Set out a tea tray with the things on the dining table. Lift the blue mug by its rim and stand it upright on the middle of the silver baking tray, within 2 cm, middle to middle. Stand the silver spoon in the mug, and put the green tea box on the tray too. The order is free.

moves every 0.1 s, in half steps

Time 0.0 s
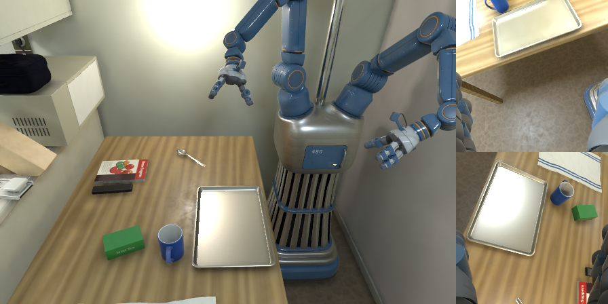C534 R505608500497566425407471478115t500428616i515570617m485570617e562525568 L620628444419558498513522597114t500572616i515429617m485429617e673549507

hold
R500502500 L500502500
R500512500e500512500 L500512500e500512500
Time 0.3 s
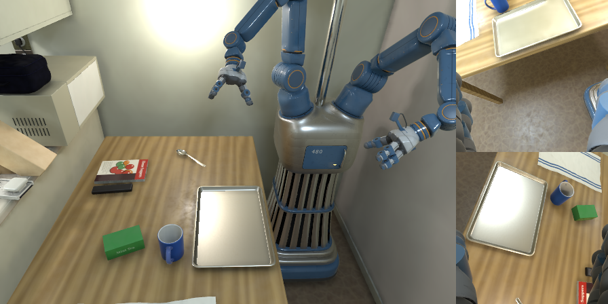C534 R505608500497566425407471478115t500428616i515570617m485570617e562525568 L620628444419558498513522597114t500572616i515429617m485429617e673549506

R500524500e502526501 L500524500e500524500
R500534500e502538501 L500534500e499536502
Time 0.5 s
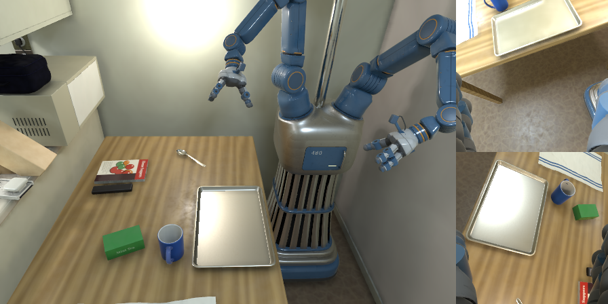C534 R505611500497566425407471478115t500428616i515570617m485570617e562528568 L620631444419558498513522597114t500572616i515429617m485429617e673552506

R500540500e500542500 L500540500e500542500
R501550503e494542499 L499550502e502546497
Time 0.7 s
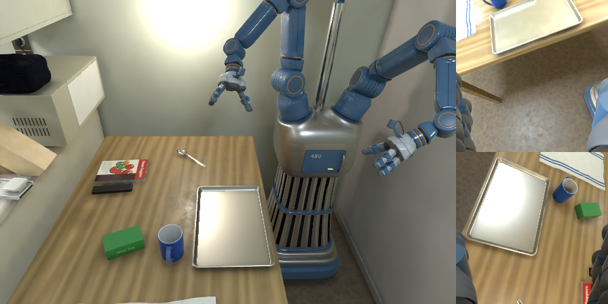C534 R505614500497566425407471478115t500428616i515570617m485570617e562533568 L620634444419558498513522597114t500572616i515429617m485429617e673557506

R501550503e492540498 L499550502e502544497
R500544500e496540500 L500544500e501542498
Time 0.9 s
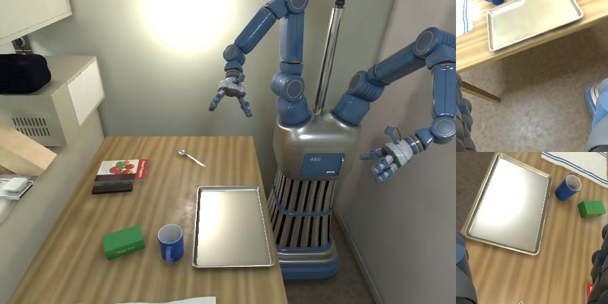C534 R505621500497566425407471478115t500428616i515570617m485570617e561537567 L620641444419558498513522597114t500572616i515429617m485429617e673562506

R500540500e500540500 L502540501e500540500
R500538500e502540501 L502536501e499538502
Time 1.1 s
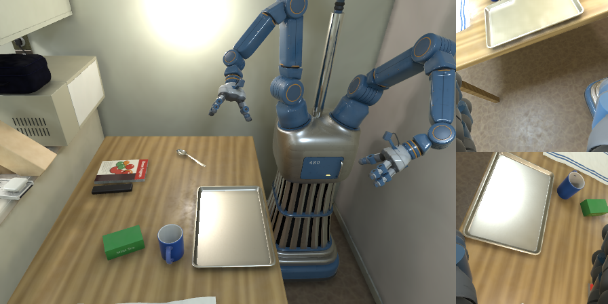C534 R505625500497566425407471478115t500428616i515570617m485570617e561542567 L620644444419558498513522597114t500572616i515429617m485429617e673566506

R500538500e502540501 L500538500e499540502
R500540500e500542500 L499540502e500542500
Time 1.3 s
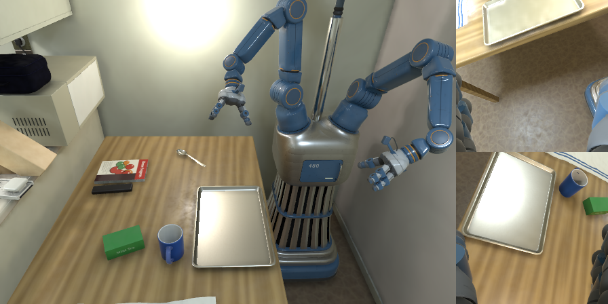C534 R505630500497566425407471478115t500428616i515570617m485570617e561546568 L620650444419558498513522597114t500572616i515429617m485429617e673570506

R500542500e500542500 L499542502e500542500
R500542500e500542500 L500542500e500542500
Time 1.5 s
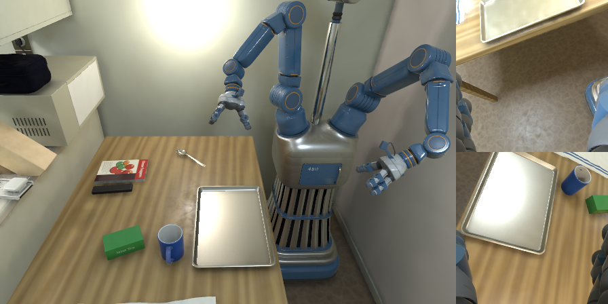C534 R505635500497566425407471478115t500428616i515570617m485570617e561551568 L620654444419558498513522597114t500572616i515429617m485429617e673575506

R499540502e500542500 L500540500e500542500
R499538502e503542499 L500538500e500540500
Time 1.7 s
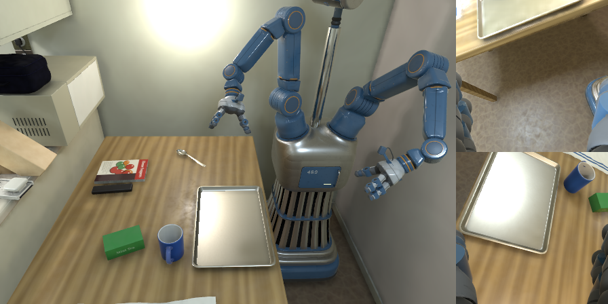C534 R505640500497566425407471478115t500428616i515570617m485570617e561555568 L620659444419558498513522597114t500572616i515429617m485429617e673580506

R500540500e503542499 L500538500e500540500
R500542500e500542500 L500542500e500542500
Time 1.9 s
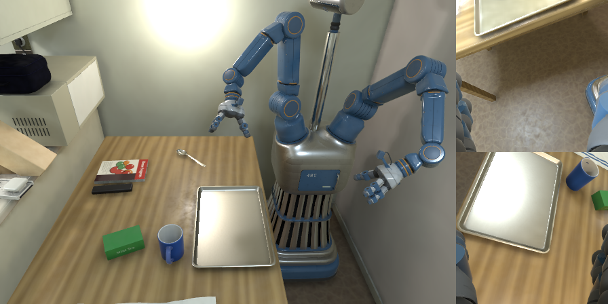C534 R505644500496566425407471478115t500428616i515570617m485570617e561560567 L620663444419558498513522597114t500572616i515429617m485429617e673584506

R500542500e500542500 L500542500e500542500
R500540500e502542501 L500540500e500540500
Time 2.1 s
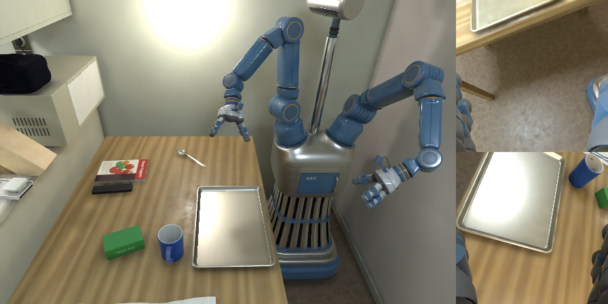C534 R505648500497566425407471478115t500428616i515570617m485570617e561564567 L620667444419558498513522597114t500572616i515429617m485429617e673589506

R502534501e506542501 L500534500e500538504
R501524503e511536502 L499524502e499532506
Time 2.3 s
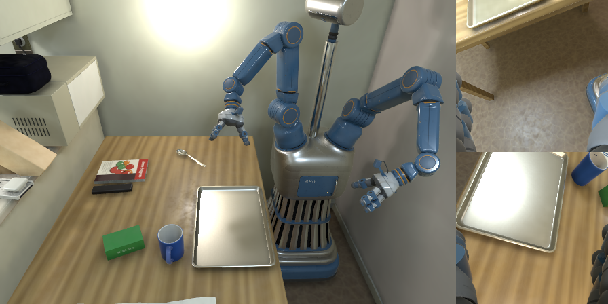C534 R505653500497566425407471478115t500428616i515570617m485570617e561569568 L620672444419558498513522597114t500572616i515429617m485429617e673593506

R499512502e506522501 L499512502e500518504
hold
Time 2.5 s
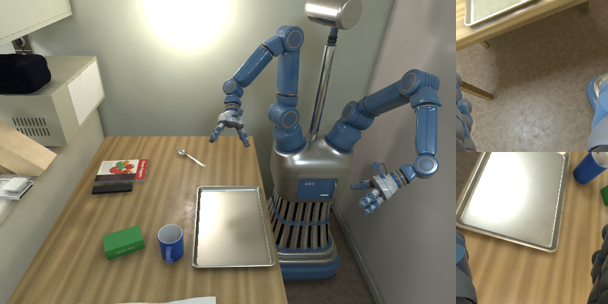C534 R505654500497566425407471478115t500428616i515570617m485570617e563572568 L620674444419558498513522597114t500572616i515429617m485429617e673596507

hold
hold
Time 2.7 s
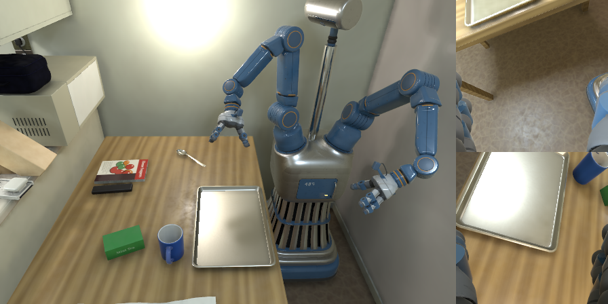C534 R505654500497566425407471478115t500428616i515570617m485570617e562572568 L620673444419558498513522597114t500572616i515429617m485429617e673595507

hold
hold
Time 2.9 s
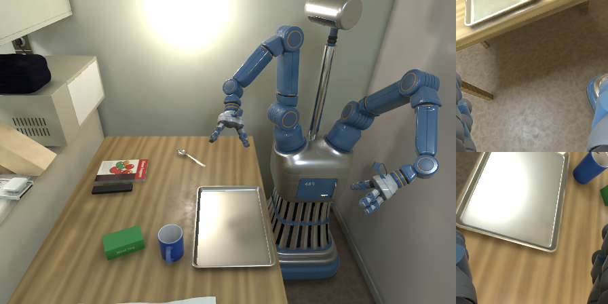C534 R505654500497566425407471478115t500428616i515570617m485570617e562572568 L620674444419558498513522597114t500572616i515429617m485429617e673595507

R492500491498504499500t500504500i500495500m500495500
R479498476498510499500t500511500i500489500m500489500
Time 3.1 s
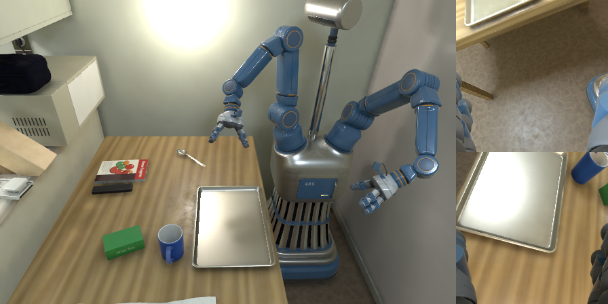C534 R503654498495566425406471481115t500430616i515568618m485568618e562572568 L620674444419558498513522597114t500572616i515429617m485429617e673596507

R460498457498518496500t500512500i500489500m500489500
R444498440495526493500t500510499i500490499m500490499
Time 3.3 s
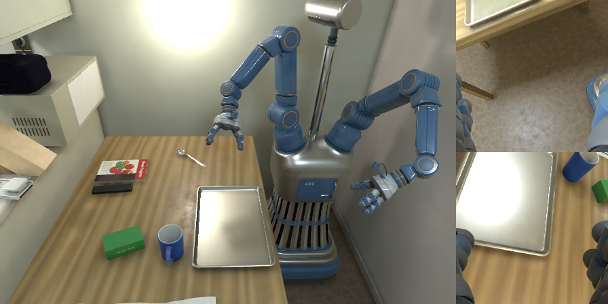C534 R499654493491565425404473488100t500438617i515560618m485560618e558572566 L620674444419558498513522597114t500572616i515429617m485429617e673596507

R434500430494530494500t500504501i500497501m500497501
R431500423494530494500t500500499i500500499m500500499 L500500500
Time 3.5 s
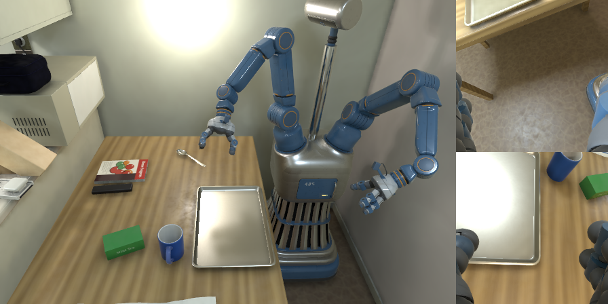C534 R491654485484564425403475500095t500441617i515558618m485558618e552572563 L620674444419558498513522597114t500572616i515429617m485429617e673596507

R429502422494530494500t500502500i500499500m500499500
R427506421494530494500t500511500i500491500m500491500
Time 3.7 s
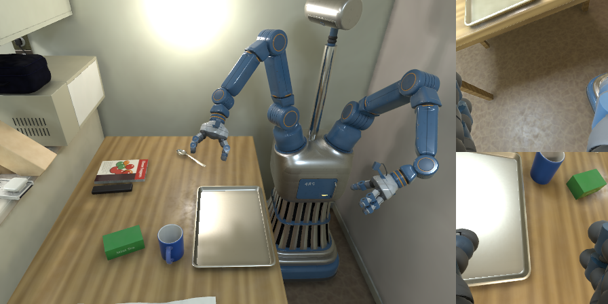C534 R483655476477563426403477511094t500441616i515558618m485558618e544574559 L620674444419558498513522597114t500572616i515429617m485429617e673596507

R429508422494530494500t500501500i500499500m500499500
R428510424494530494500t500505500i500496500m500496500
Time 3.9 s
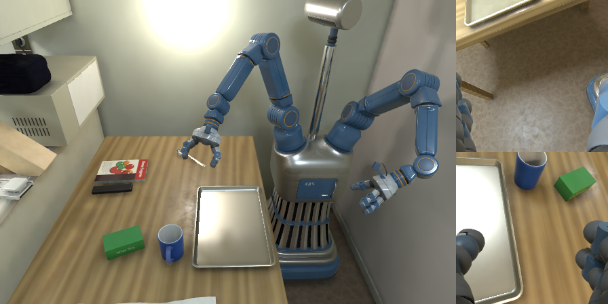C534 R478656470472563427404480519086t500446617i515554618m485554618e537576554 L620674444419558498513522597114t500572616i515429617m485429617e673596507

R428512424494530494500t500497499i500502499m500502499
R428514424494530494500
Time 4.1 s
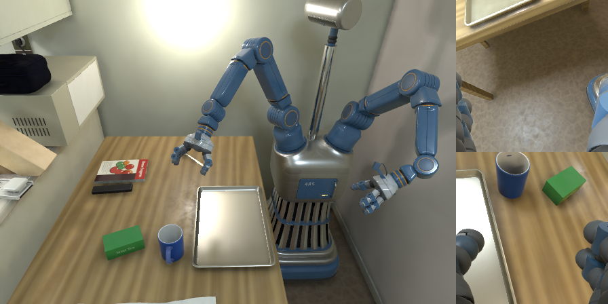C534 R468658460464562430407483533087t500445616i515554618m485554618e530580549 L620674444419558498513522597114t500572616i515429617m485429617e673596507

R431516428493528496500
R435520433493526496500t500498500i500501500m500501500e463536428
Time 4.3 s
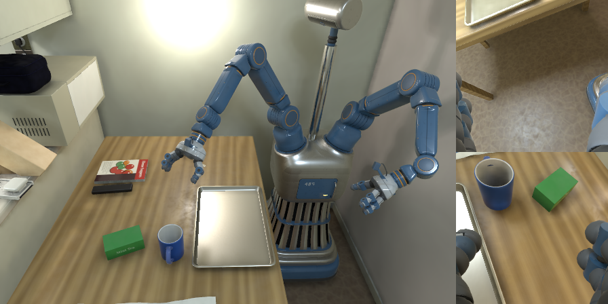C534 R463659454460561432409485540089t500444616i515555617m485555617e523584543 L620674444419558498513522597114t500572616i515429617m485429617e673596507

R435524433494526494500e483538409
R426526420495530497500e487550391
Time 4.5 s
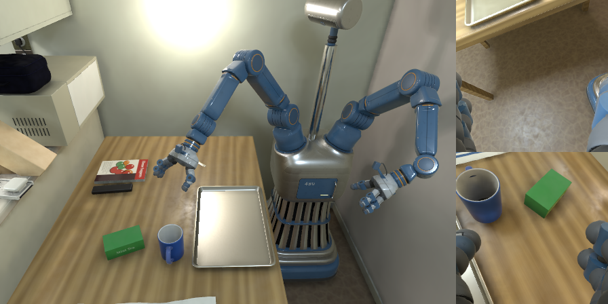C534 R456662447455561435413489548091t500443616i515556617m485556617e521588534 L620674445419558498513522597114t500572616i515429617m485429617e673595507

R429532418495530497500e484560399
R430536430494530494500e478568414
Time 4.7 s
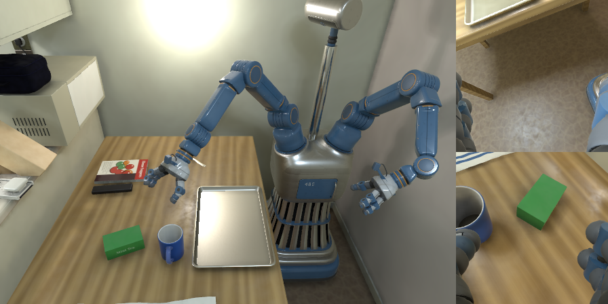C534 R449666438449561439419491558091t500442616i515556617m485556617e519594524 L620674444419558498513522597114t500572616i515429617m485429617e673596507

R430540432494530494500e473580418 L501498503
R433548432494530494500
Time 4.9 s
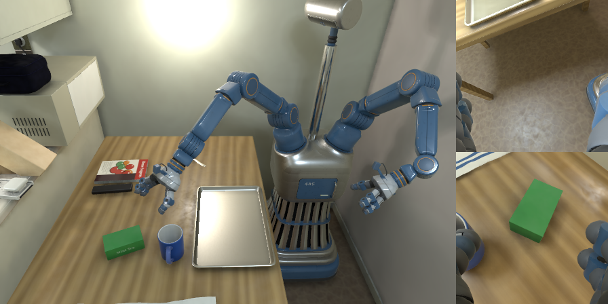C534 R440672429443561445427495569091t500442616i515556617m485556617e515603515 L620674444419558498513522597114t500572616i515429617m485429617e673595507

R438552435495530497500
R443554442495528497500
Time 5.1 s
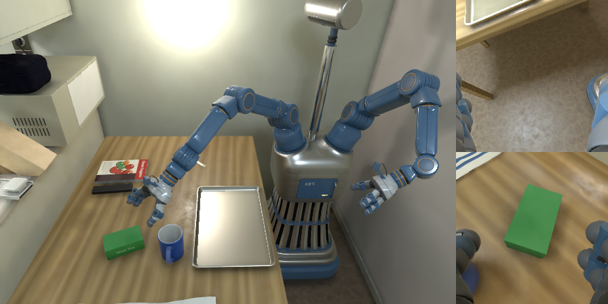C534 R434678421439562450435497576091t500442616i515556617m485556617e513614507 L620674444419558498513522597114t500572616i515429617m485429617e673595507

R458544457495522497500
R471532474497514498500
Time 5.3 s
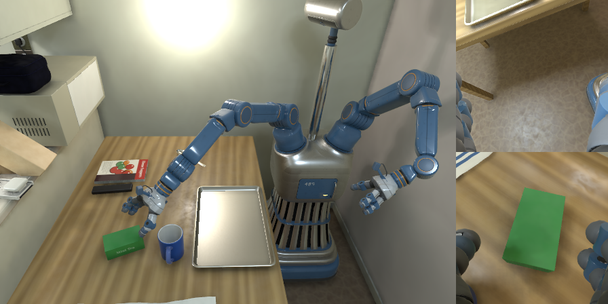C534 R431682418437562453440499580091t500442616i515556617m485556617e511625502 L620674444419558498513522597114t500572616i515429617m485429617e673596507

R484514488498508499500
hold
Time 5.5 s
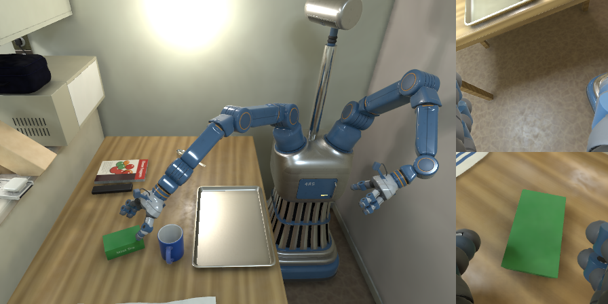C534 R429684416436562455443500582091t500442616i515556617m485556617e510631500 L620674444419558498513522597114t500572616i515429617m485429617e673596507

R498500499
R500500500
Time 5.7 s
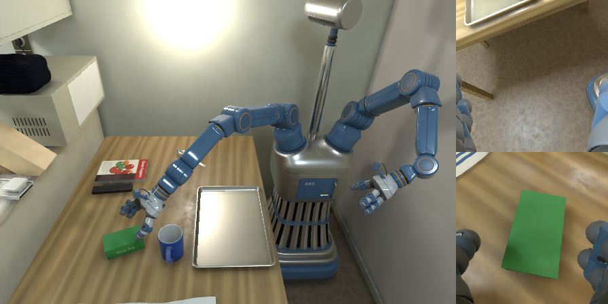C534 R429684416436562455443500582091t500442616i515556617m485556617e510631500 L620674444419558498513522597114t500572616i515429617m485429617e673596507

hold
R499506502
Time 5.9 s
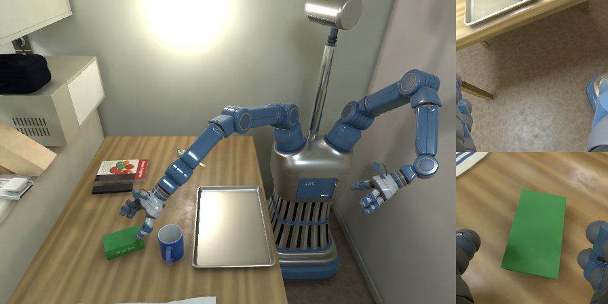C534 R429684416435562455443500582091t500442616i515556617m485556617e510631500 L620674444419558498513522597114t500572616i515429617m485429617e673596507

R497514501
R494530499
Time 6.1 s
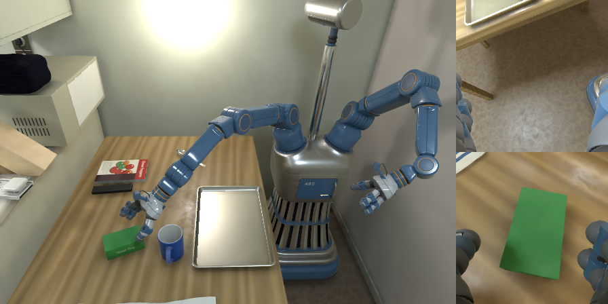C534 R428686416435562455443500582091t500442616i515556617m485556617e510632499 L620674444419558498513522597114t500572616i515429617m485429617e673596507

R491544499
R491550499
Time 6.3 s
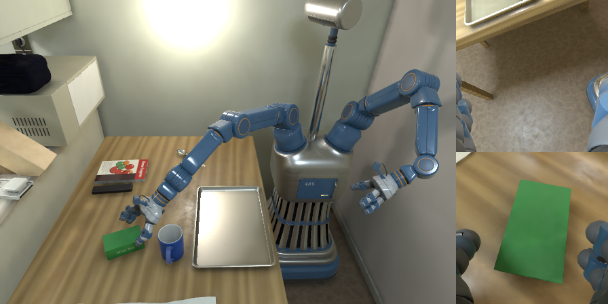C534 R427692416436562455443500582091t500442616i515556617m485556617e509636499 L620674444419558498513522597114t500572616i515429617m485429617e673596507

R492546498t500501500i500499500m500499500
R493536496t500506500i500493500m500493500
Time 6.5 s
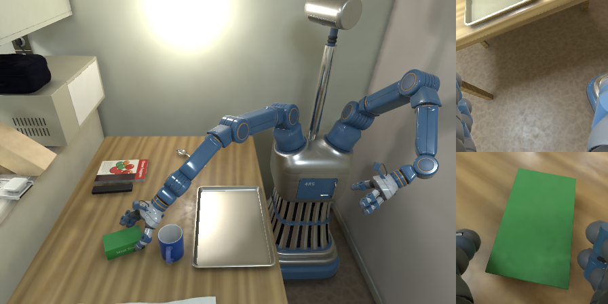C534 R426697416436562455443500582090t500443616i515556617m485556617e508641498 L620674444419558498513522597114t500572616i515429617m485429617e673596507

R495528497t500512500i500488500m500488500
R496516500t500512500i500488500m500488500
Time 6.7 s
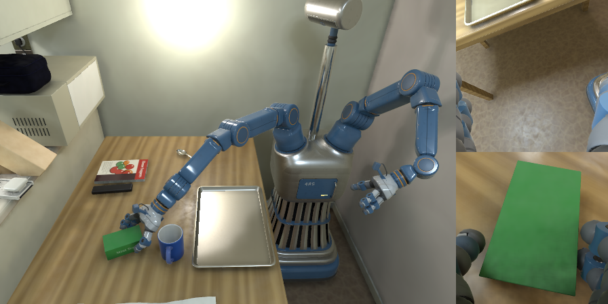C534 R426700415436562455443500582078t500449616i515549617m485549617e508645498 L620674444419558498513522597114t500572616i515429617m485429617e673596507

R499506502t500512500i500488500m500488500
Rt500499500i499500500m500501500
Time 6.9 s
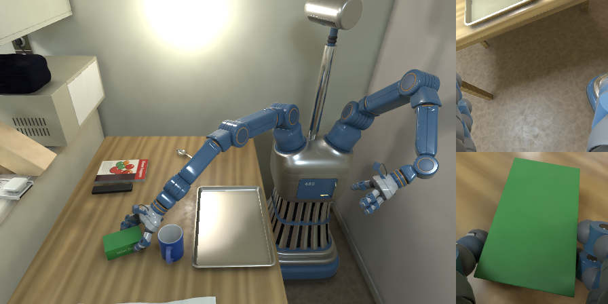C534 R426700415436562455443500582068t500454616i515545617m485544617e508645498 L620674444419558498513522597114t500572616i515429617m485429617e673596507

Rt500499500i499500500m500501500
Rt500502500i500498500m500501500
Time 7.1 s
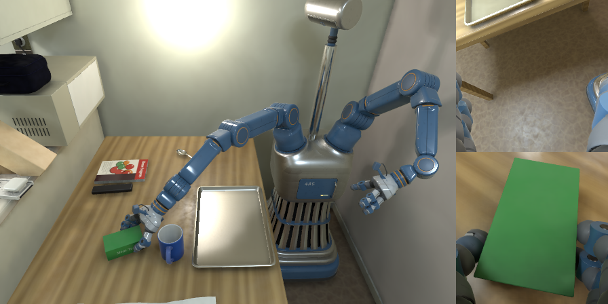C534 R426700415435562455443500582071t500452616i515546617m485545617e508645498 L620674444419558498513522597114t500572616i515429617m485429617e673596507

Rt500504500i500496500m500498500
Rt500507499i500494499m500495499
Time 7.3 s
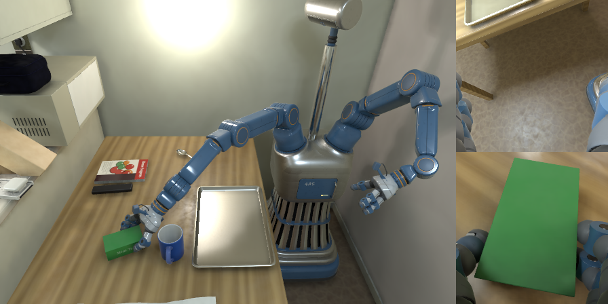C534 R426700415436562455443500582069t500454616i515546618m485545617e508645497 L620674444419558498513522597114t500572616i515429617m485429617e673596507

Ri500493499m500494499
Rt500506499i500492499
R500488500t500506500m500495500
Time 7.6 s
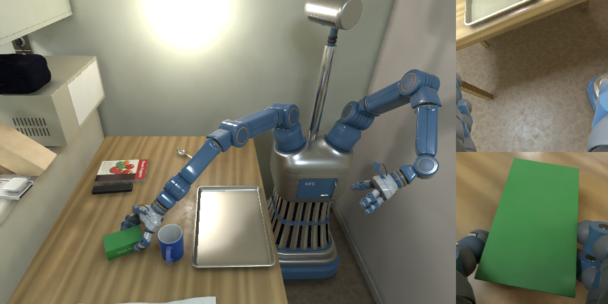C534 R426700415436562455443500582067t500455616i515545617m485543617e508645498 L620674444419558498513522597114t500572616i515429617m485429617e673596507

R500472500
R505444503
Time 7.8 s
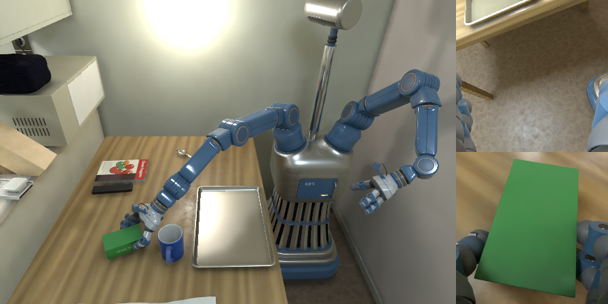C534 R426697415435562455443500582066t500455616i515545617m485542617e508644498 L620674444419558498513522597114t500572616i515429617m485429617e673596507

R514418508t500507499
R527400513500502500500
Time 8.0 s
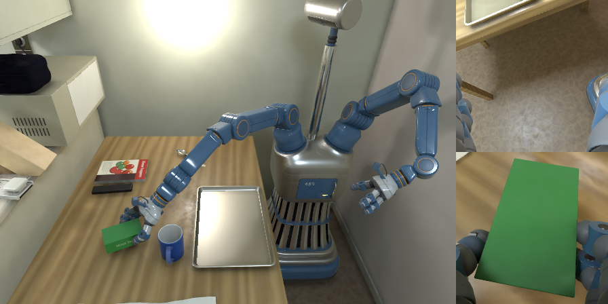C534 R427689416435562455443500582066t500455616i515545617m485542617e509636499 L620674444419558498513522597114t500572616i515429617m485429617e673596507

R542400519500504500500e534390517
R559412527500504500500e550386517
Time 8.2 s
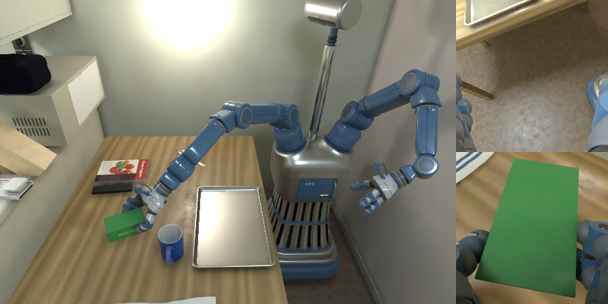C534 R431678418435562456444500583066t500455616i515545617m485542617e512624501 L620674444419558498513522597114t500572616i515429617m485429617e673596507

R571424534500506500500
R583440541500510500500
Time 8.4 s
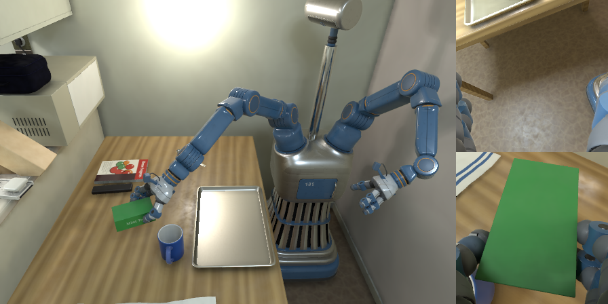C534 R439669421434561457445500584066t500455616i515545617m485542617e519611504 L620674444419558498513522597114t500572616i515429617m485429617e673596507

R591456546500510500500
R597474549500510500500
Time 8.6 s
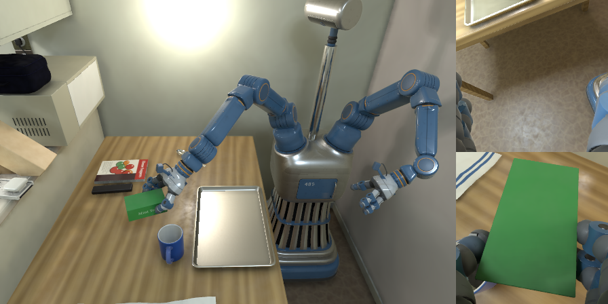C534 R449664426432561459448500586066t500455616i515545617m485542617e527601507 L620674444419558498513522597114t500572616i515429617m485429617e673596507

R597488551501510498500
R597500551501512498500
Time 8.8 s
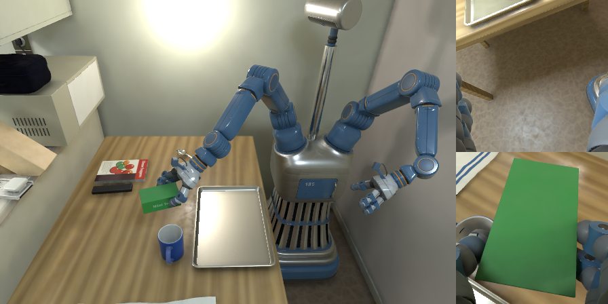C534 R459663432431561462452500587066t500455616i515545617m485542617e534594510 L620674444419558498513522597114t500572616i515429617m485429617e673596507

R597508551500512500500
R598516550502512501500
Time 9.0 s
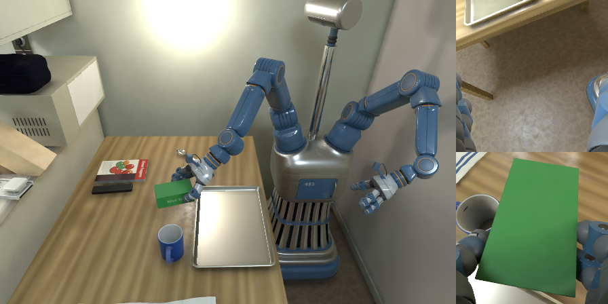C534 R470664437430561464455501590066t500455616i515545617m485542617e540588514 L620674444419558498513522597114t500572616i515429617m485429617e673596507

R597522551502512501500
R595530552500512500500
